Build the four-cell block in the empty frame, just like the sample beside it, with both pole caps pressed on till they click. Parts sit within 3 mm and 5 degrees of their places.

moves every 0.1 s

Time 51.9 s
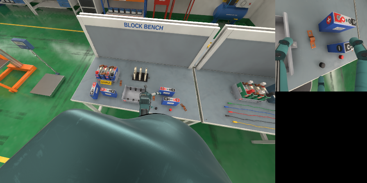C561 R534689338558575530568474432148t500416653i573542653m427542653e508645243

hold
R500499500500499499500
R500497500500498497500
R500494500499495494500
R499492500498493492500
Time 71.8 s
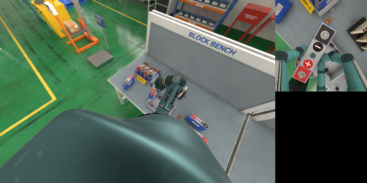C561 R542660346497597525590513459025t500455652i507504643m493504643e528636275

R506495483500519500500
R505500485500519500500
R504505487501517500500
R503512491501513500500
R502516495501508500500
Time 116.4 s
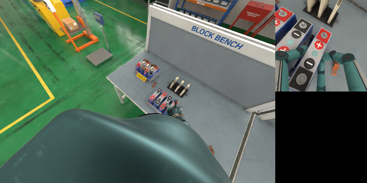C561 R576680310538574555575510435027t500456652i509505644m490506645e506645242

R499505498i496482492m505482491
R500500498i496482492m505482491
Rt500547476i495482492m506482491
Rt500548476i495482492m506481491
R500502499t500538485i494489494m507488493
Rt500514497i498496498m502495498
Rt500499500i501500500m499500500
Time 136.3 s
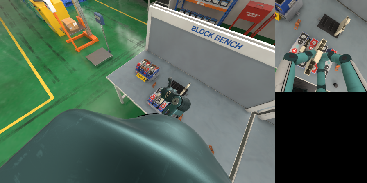C561 R558648327533583544575505434008t500478652i506504647m494504647e518644254

R502520499
R501524500
R500528500
R499530499
R499527499
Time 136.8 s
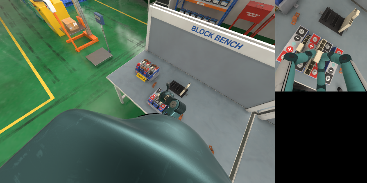C561 R558662326532584544575505434008t500478652i506504647m494504647e513645248

R500523500
R500521500
R500521500
R500518500
R500513500
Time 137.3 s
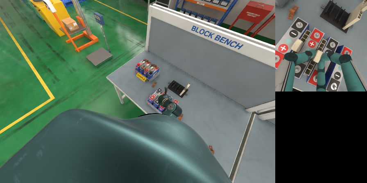C561 R558673326532584544575505434008t500478652i506504647m494504647e509645244

R500506500
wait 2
Rt500516493i489493492m511493492
R500500500t500500501i499500500m501500500
Rt500499500i501500500m499500500
Rt500499500i502501500m498501500
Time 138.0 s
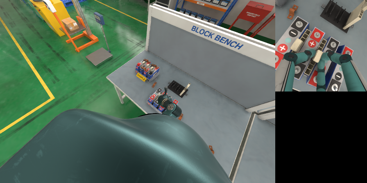C561 R558673327532584544575505434011t500475653i507504647m493504647e509645244

Rt500499499
hold
R500498500t500499499i502501500m498501500
R500490500t500492500i513507503m487508503
R503481502t500491500i515509504m485509504
R514477508t500494500i514508504m486508504
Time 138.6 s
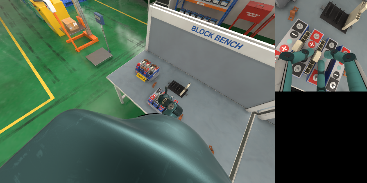C561 R559669327533584544575505434031t500468652i517510649m483510649e510645245

R527477515t500500501i509505503m491505503
R537484522500500500500t500502501
R543493525m497502501
R545497526501500500500t500501500
R545497526
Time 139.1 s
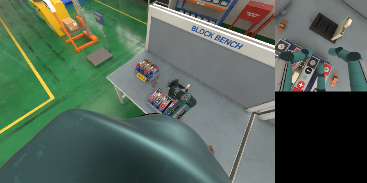C561 R578662338532584544575506434045t500468653i526515652m474515652e527641260

R545497526i501501500
R545498526
R545498526501501499500
R544498525
R542498524
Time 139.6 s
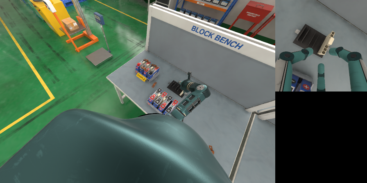C561 R603661352533583545575506434046t500468653i527516652m473515652e547629274

R538498522
R529499517
R520499511
R510500505
hold
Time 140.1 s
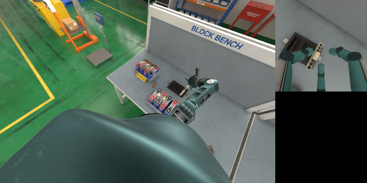C561 R617660360533583545575506434046t500468653i527516652m473515652e559616282

hold
hold
R500511500
R500522499
R500526499
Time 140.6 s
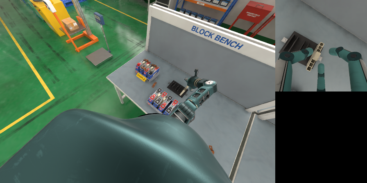C561 R617665360533583545575506434046t500468653i527516652m473515652e559616282

R500525499t500503500i498499501m502499501
R500518500t500509500i493496501m506496501
R500510500t500513500i490494500m510494500
R500504500t500505499i494497498m506497498
Rt500518492i477487488m523487488
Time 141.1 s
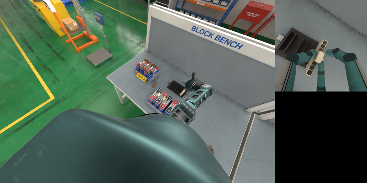C561 R617673360533583545575506434027t500479653i519511652m481511652e559615283

Rt500503500i496498500m503498500
Rt500511496i489493495m511494495
Rt500527484i476486482m523486483
Rt500535476i467480470m532481471
Rt500529482i476485480m525485480
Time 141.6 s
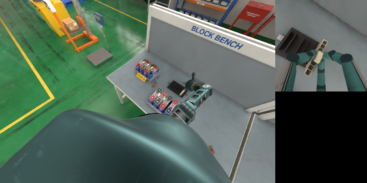C561 R617673360533583545575506434011t500480652i510506649m490506648e559615283

Rt500527484i481487485m519488485
Rt500526485i484489487m515489488
R499500501501501500500t500525486i486489488m513490490
Rt500524487i487489489m512490491
Ri487489490m511490491
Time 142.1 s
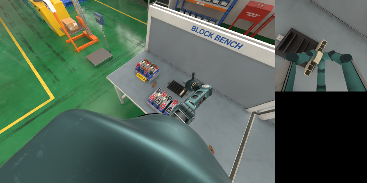C561 R617673360534582545575506434011t500479652i509505648m491505648e559615282

R499498500i488488490m511489492
R499491500i488488490m510489492
R500481501i489488490m510489492
R499473500i490487491m509488492
R496468498i490487491m509488492
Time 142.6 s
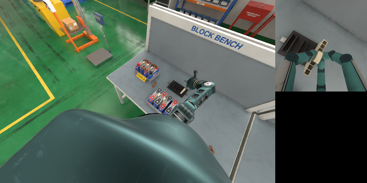C561 R616665360534582545575506434011t500479652i509505649m491505648e558617282

R490464493i490487491m508488493
R483461486i491487491m507488493
R473466478i491487491m507488493
R465472473i492487492m506488494
R460479471i492486492m506488494
